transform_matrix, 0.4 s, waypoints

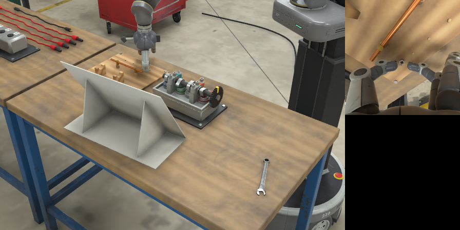R 595 -356 831, 0 0 -100, -43 -90 0, 22, tips 0 -24 158, 30 118 163, 0 22 160, -30 124 157. Base. Camera 1258 1239 1803, -36 -73 -58, -89 45 -1
matrix: 0.901 -0.435 -0.003 0.595 -0.435 -0.901 0.001 -0.356 -0.003 0.001 -1.000 0.831; gripper: 0.022; thumb: 0.000 -0.024 0.158; index: 0.030 0.118 0.163; middle: 0.000 0.022 0.160; ring: -0.030 0.124 0.157
base: 0.000 0.000 0.000

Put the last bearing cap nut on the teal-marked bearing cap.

matrix: 0.902 -0.431 -0.001 0.595 -0.431 -0.902 -0.005 -0.355 0.001 0.005 -1.000 0.814; gripper: 0.023; index: 0.030 0.121 0.160; middle: 0.000 0.021 0.159
base: 0.000 0.000 -0.001
